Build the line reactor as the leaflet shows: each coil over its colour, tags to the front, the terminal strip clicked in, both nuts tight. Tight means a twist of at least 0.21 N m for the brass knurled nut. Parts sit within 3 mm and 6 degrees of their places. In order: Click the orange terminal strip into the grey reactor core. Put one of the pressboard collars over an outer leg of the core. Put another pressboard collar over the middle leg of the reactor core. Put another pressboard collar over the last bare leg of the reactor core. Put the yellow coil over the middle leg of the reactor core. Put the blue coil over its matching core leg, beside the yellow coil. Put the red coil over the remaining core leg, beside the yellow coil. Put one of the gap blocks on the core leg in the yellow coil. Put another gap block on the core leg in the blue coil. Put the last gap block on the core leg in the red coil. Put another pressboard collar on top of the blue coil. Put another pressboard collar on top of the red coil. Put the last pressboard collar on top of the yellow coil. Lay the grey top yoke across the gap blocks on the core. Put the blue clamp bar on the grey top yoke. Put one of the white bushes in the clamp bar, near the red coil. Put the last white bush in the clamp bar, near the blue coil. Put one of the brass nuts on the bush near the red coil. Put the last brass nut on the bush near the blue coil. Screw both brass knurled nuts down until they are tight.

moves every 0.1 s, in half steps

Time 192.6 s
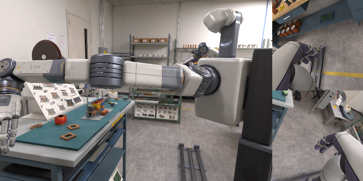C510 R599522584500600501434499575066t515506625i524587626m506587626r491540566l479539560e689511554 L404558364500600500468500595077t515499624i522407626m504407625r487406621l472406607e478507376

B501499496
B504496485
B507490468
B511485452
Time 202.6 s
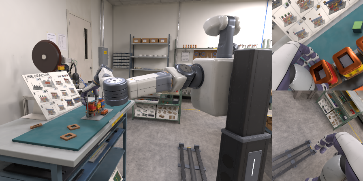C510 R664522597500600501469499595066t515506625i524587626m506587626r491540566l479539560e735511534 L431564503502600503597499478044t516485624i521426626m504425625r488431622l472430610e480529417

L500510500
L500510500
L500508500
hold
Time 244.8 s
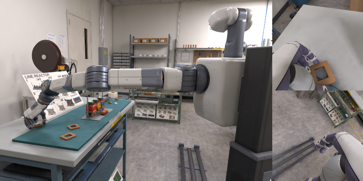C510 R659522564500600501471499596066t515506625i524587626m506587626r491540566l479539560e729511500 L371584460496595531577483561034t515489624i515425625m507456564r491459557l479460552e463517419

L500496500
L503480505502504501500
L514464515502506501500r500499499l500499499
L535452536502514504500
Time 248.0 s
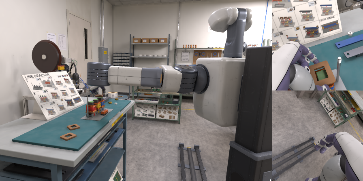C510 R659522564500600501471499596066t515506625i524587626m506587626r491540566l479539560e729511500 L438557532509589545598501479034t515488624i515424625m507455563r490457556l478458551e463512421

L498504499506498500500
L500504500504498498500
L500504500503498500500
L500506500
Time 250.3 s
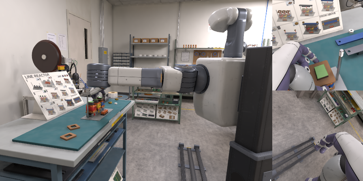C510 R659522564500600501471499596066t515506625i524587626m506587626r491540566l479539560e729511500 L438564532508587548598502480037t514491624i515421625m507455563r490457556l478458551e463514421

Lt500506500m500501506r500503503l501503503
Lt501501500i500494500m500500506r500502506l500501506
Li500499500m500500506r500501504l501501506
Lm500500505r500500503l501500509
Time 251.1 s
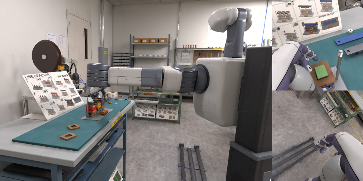C510 R659522564500600501471499596066t515506625i524587626m506587626r491540566l479539560e729511500 L438562532510588546597501478045t515494624i515412626m507456573r490460564l479461563e463514420

L550426477483538507500l500499498
L570422469478550510500
L579422465477554511500l500500498
L583424464477556511500
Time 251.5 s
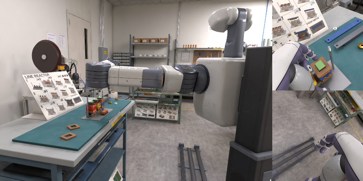C510 R659522564500600501470499596066t515506625i524587626m506587626r491540566l479539560e729511500 L450547526516594532587502451045t515494624i515412626m507456574r490460566l479460561e463512415

L584428462477558514500l500501499
L585428461478558516500
L588428460480558520500e503482497
L588430460483556520500l501500499e502480501
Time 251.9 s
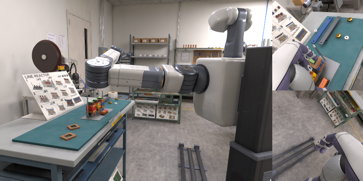C510 R659522564500600501471499596066t515506625i524587626m506587626r491540566l479539560e729511500 L466534518513598512563501422045t515494624i515412626m507456574r490460566l478461560e464510413

L588434460484554521500e502476504
L580446464487548521500e500484506
L565464469491540516500e502486504
L543482479494526510500e500494503
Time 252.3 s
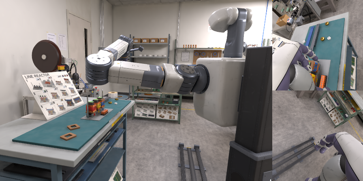C510 R659522564500600501471499596066t515506625i524587626m506587626r491540566l479539560e729512500 L481524511502600502535501406045t515494624i515412626m507456574r490460566l479461560e464507414

hold
hold
L502502501
L502500501
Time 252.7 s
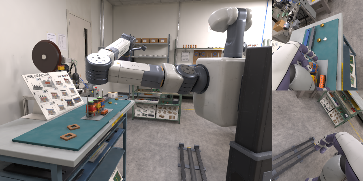C510 R659522564500600501470499596066t515506625i524587626m506587626r491540566l479539560e729511500 L483523509500600500530500405045t515494624i515412626m507456574r490460566l479461560e464507414

L502500501500502500500
B500500504
B500500511
L498500499 B500500520
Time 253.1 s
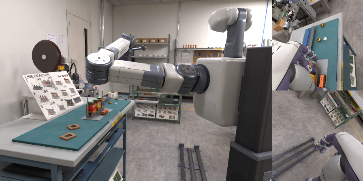C510 R658522565500600501469499595066t515506625i524587626m506587626r491540566l479539560e728511502 L483523508500600500531500405045t515494624i515412626m507456574r490460566l479461560e464507412

B500500527
B500500535
B500500543
B500500551
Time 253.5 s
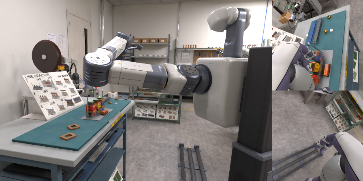C510 R644522569500600501460499592066t515506625i524587626m506587626r491540566l479539560e720511513 L475523496500600500540500408045t515494624i515412626m507456574r490460566l479461560e466507399

B500500557
B500500563
B500500569
B500500573
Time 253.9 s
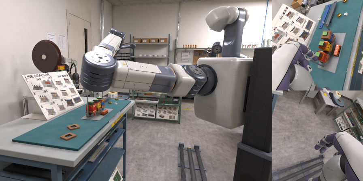C510 R618522574500600501445499583066t515506625i524587626m506587626r491540566l479539560e703511532 L465523471500600500555500417045t515494624i515412626m507456574r490460566l479461560e473507374

B500500578
B500500581
B500500584
B499500587
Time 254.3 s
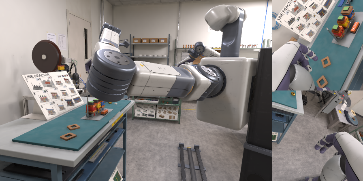C510 R584522572500600501427499568066t515506625i524587626m506587626r491540566l479539560e676511551 L458523438500600500573500432045t515494624i515412626m507456574r490460566l479461560e488507345

B499500588
B500501588
B501500588
B500500586
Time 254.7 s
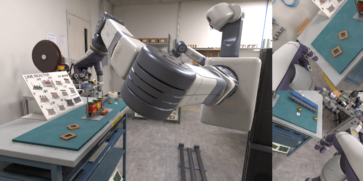C510 R548522561500600501412499548066t515506625i524587626m506587626r491540566l479539560e642511564 L459523400500600500588500452045t515494624i515412626m507456574r490460566l479461560e512507318

B500500585
B500500582
B500500578
B500500575
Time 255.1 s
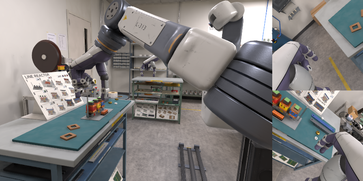C510 R517522543500600500403499526066t515506625i524587626m506587626r491540566l479539560e608511569 L470523365500600500597500474045t515494624i515412626m507456574r490460566l479461560e540507298

B500501569
B500500564
B500500559
B500500552
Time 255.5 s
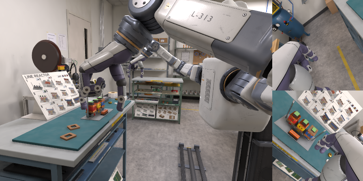C510 R496522524499600500400499507066t515506625i524587626m506587626r491540566l479539560e581511566 L483523341500600500600500493045t515494624i515412626m507456574r490460566l479461560e565507288

B500500545
B500500537
B500500529
B500500522
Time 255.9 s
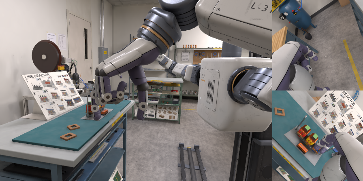C510 R486522511499600500400499496066t515506625i524587626m506587626r491540566l479539560e565511562 L493523327500600500600500504045t515494624i515412626m507456574r490460566l479461560e580507284

B500500513
hold
hold
R497502497
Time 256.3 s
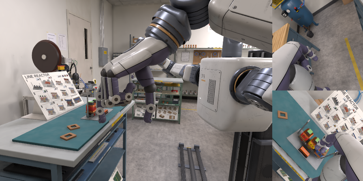C510 R484522509499600500400499494066t515506625i524587626m506587626r491540566l479539560e562511561 L495523325500600500600500506045t515494624i515412626m507456574r490460566l479461560e584507283

R483506480500492500500
R465512455500484500500
R446530431500478500500
R435546419500474500500
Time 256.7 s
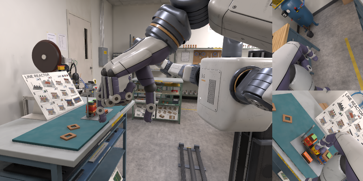C510 R478524502499600500401499486066t515506625i524587626m506587626r491540566l479539560e556511559 L496523325500600500600500506045t515494624i515412626m507456574r490460566l479461560e583507283

R431558412500470500500
R431560412500468500500
R432560411499470502500
R431560412499470502500e426516454
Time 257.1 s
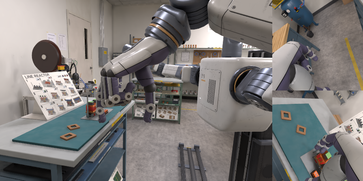C510 R465536485500600500406500466066t515506625i524587626m506587626r491540566l479539560e541514552 L495523325500600500600500506045t515494624i515412626m507456574r490460566l479461560e583507283

R429562411499470502500e427516449
R431562412499470502500
R431560412499470502500
R431560412499470502500
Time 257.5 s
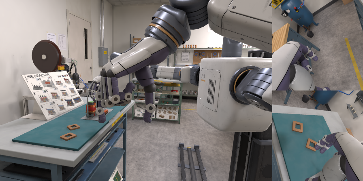C510 R452547468500600500414500448066t515506625i524587626m506587626r491540566l479539560e527517541 L495523325500600500600500506045t515494624i515412626m507456574r490460566l479461560e583507283

R429560411499468502500
R431562412500468500500
R431562412500470503500
R431562412500470503500
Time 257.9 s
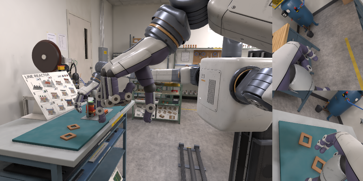C510 R439559451500600500427500432066t515506625i524587626m506587626r491540566l479539560e514523525 L495523325500600500600500506045t515494624i515412626m507456574r490460566l479461560e583507283

R432562414499470502500
R435560419499472502500
R449556437499476502500e466516409
R462548456500482503500e478514428
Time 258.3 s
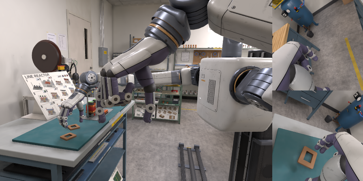C510 R428571435500600499441500419066t515506625i524587626m506587626r491540566l479539560e505529505 L495523325500600500600500506045t515494624i515412626m507456574r490460566l479461560e583507283

R479528479500490503500
hold
hold
R500500503500500500500
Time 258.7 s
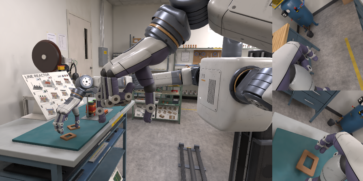C510 R425575432499600499445499417066t515506625i524587626m506587626r491540566l479539560e504530500 L495523325500600500600500506045t515494624i515412626m507456574r490460566l479461560e583507283

hold
hold
hold
hold
R499518492
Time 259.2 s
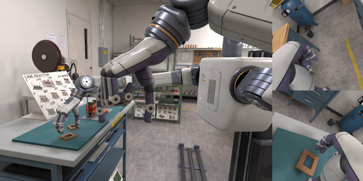C510 R425575433499600499445499417066t515506625i524587626m506587626r491540566l479539560e504530500 L495523325500600500600500506045t515494624i515412626m507456574r490460566l479461560e583507283

R498536485500502500500
R499544486
R498534493
R500520500
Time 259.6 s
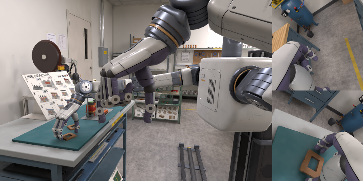C510 R425581430500600500444499417066t515506625i524587626m506587626r491540566l479539560e504533498 L495523325500600500600500506045t515494624i515412626m507456574r490460566l479461560e583507283

hold
Rm500501500
hold
hold
Rt500511500i500489500m500489500
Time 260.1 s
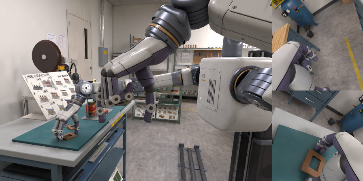C510 R425582430499600499444499417066t515506625i524587626m506587625r491540566l479539560e504533498 L496523325500600500600500506045t515494624i515412626m507456574r490460566l479461560e583507283

hold
Ri500495500
Rt501503500i500497500
Rt501501500m500499500l500500499
Rt501504499i500496499m500498499r500500498l500500497
Ri500497499r500500497
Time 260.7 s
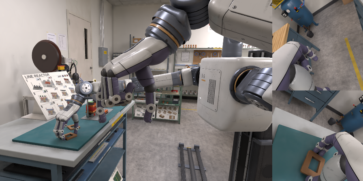C510 R425582430499600499444499417052t515510625i524577626m506577625r491540565l479539559e504533497 L496523325500600500600500506045t515494624i515412626m507456574r490460566l479461560e584507283

Rt501507500i500496500m500498500l500500497
Rm500498500r500500497
R500502500
Rt500506500m500497500r499501498l500501498
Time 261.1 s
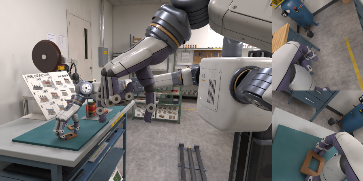C510 R425582430499600499444499417051t515511625i524577626m506577625r490540561l479540555e504533497 L496523325500600500600500506045t515494624i515412626m507456574r490460566l479461560e583507283

R500502500
hold
R499500502r500501499
hold
R499496502
R500480506500504500500
R501460514500510500500
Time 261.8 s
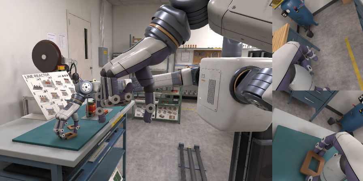C510 R425580431500600499443499418051t515511625i524576626m506577626r490541560l478540554e504533498 L495523325500600500600500506045t515494624i515412626m507456574r490460566l479461560e583507283

R504438538500524500500
R508426560500536500500e513458567
R509420580500546500500e521448582
R510420586500548500500
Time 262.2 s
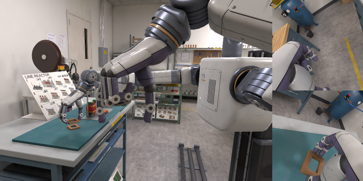C510 R426566443499600499425499434051t515511625i524576626m506577626r490541560l478540554e506525510 L496523325500600500600500506045t515494624i515412626m507456574r490460566l479461560e584507283

R510424589500548500500
R510420589500548500500
R510424589500548500500
R510422589500548500500
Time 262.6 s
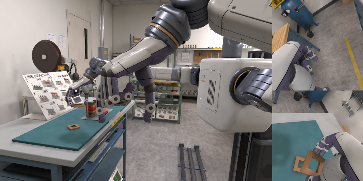C510 R428551460498600499408498461051t515511625i524576626m506577626r490541560l478540554e512518522 L495523325500600500600500506045t515494624i515412626m507456574r490460566l479461560e583507283

R510422589500548500500
R509422590501548498500
R509422590501550498500e522456527
R510424589501548498500e520458523
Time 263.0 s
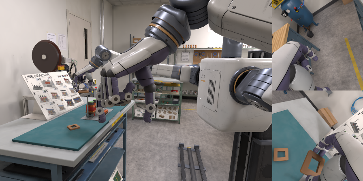C510 R429536477499600500400499493051t515511625i524576626m506577626r490541560l478540554e517510529 L495523325500600500600500506045t515494624i515412626m507456574r490460566l479461560e583507283

R511426590500548500500e523456523
R512436593500546500500e518468519
R510466597501534498500e524486527
R510508591501520498500e532504536
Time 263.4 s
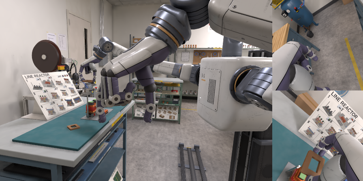C510 R431526495499600500402499519051t515511625i524576626m506577626r490541560l478540554e521504534 L496523325500600500600500506045t515494624i515412626m507456574r490460566l479461560e584506283

R506560569e531528538
R502594537e520542528
R501614511e513546519
R500612500
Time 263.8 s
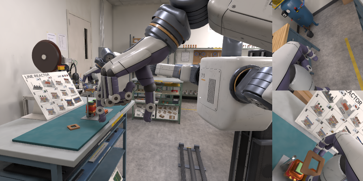C510 R432544502499600500402499521051t515511625i524576626m506577626r490541560l478540554e525511540 L495523325500600500600500506045t515494624i515412626m507456574r490460566l479461560e584506283

R501596498
R501570498
R502540501
hold
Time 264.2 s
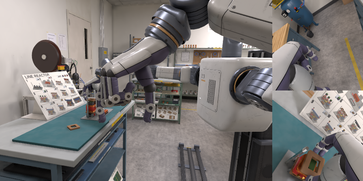C510 R432556502499600500402499521051t515511625i524576626m506577626r490541560l478540554e527517541 L495523325500600500600500506045t515494624i515412626m507456574r490460566l479461560e583507283

hold
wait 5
R498500499
hold
hold
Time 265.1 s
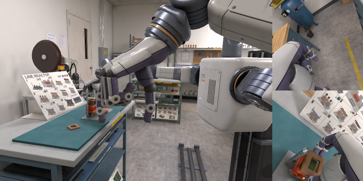C510 R432556502499600500402499521051t515511625i524576626m506577626r490541560l478540554e527517541 L495523325500600500600500506045t515494624i515412626m507456574r490460566l479461560e583507283

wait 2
R497500500502502501500
R496502502503504500500
R496502502504504501500
R496502502
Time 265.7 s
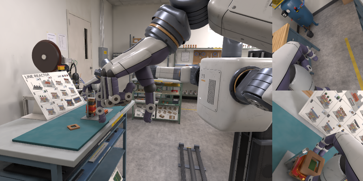C510 R431556502499600502403499523051t515511625i524576626m506577626r490541560l478540554e526517541 L495523325500600500600500506045t515494624i515412626m507456574r490460566l479461560e583507283

R497502500503500500500
hold
R500506500
R500508500
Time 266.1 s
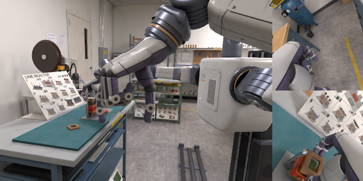C510 R431557502499600503403498523051t515511625i524576626m506577626r490541560l478540554e526517540 L495523325500600500600500506045t515494624i515412626m507456574r490460566l479461560e583507283

R500512500
R500510500
R500512500
R500510500
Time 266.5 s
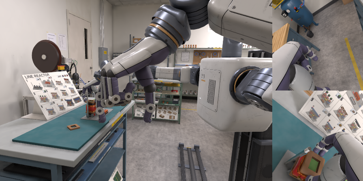C510 R431559502499600503403498523051t515511625i524576626m506577626r490541560l478540554e526518540 L495523325500600500600500506045t515494624i515412626m507456574r490460566l479461560e583507283

R500512500
R500510500
R500512500
R500510500
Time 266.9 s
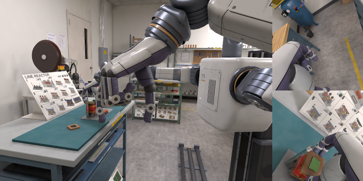C510 R431561502499600503403498523051t515511625i524576626m506577626r490541560l478540554e526519540 L495523325500600500600500506045t515494624i515412626m507456574r490460566l479461560e583507283

R500512500
R500510500
hold
hold
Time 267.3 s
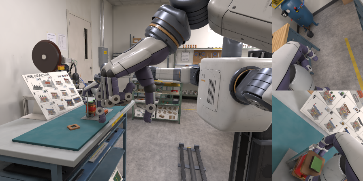C510 R431562502499600503403498523051t515511625i524576626m506577626r490541560l478540554e526519540 L496523325500600500600500506045t515494624i515412626m507456574r490460566l479461560e583507283

Rt501505499
Rt500502500i500499500m500499500
Rt500499500i500501500m500501500
R500502500t500497500i500503500m500503500
Rt500495500i500505500m500505500
Rt500492500i500512500m500511500r500500502l500500502
Rt500497500i500509500r500499504
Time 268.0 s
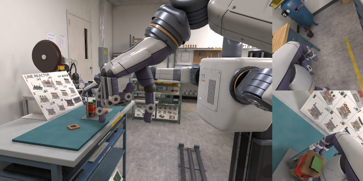C510 R431563502499600503403498523063t514505624i524583626m506583626r490541560l478540554e526519540 L495523325500600500600500506045t515494624i515412626m507456574r490460566l479461560e583507283

Rm500505499r500499505
Rr500499503l500500502
Rr500500502
R500496500500502500500l500500502
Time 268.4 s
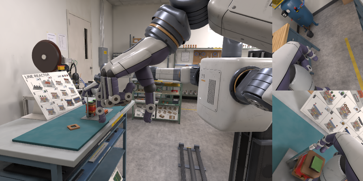C510 R431563502499600503403498523069t514505624i524588626m506588625r490540565l478540557e526519540 L495523325500600500600500506045t515494624i515412626m507456574r490460566l479461560e583507283

R500472500500506500500r500500501
R498446493500510500500e491474492
R493422472500518500500l501499501e477462475
R488422447500526500500
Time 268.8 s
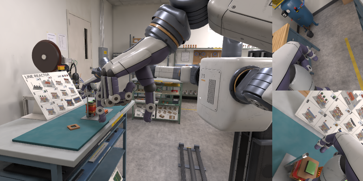C510 R430552500499600503405498531069t514505624i524588626m506588625r490540566l479540559e524515538 L496523325500600500600500506045t515494624i515412626m507456574r490460566l479461560e583507283

R480452416500532500500
R475490395500534500500
R474528387500534500500
R476546388499534502500e441510400
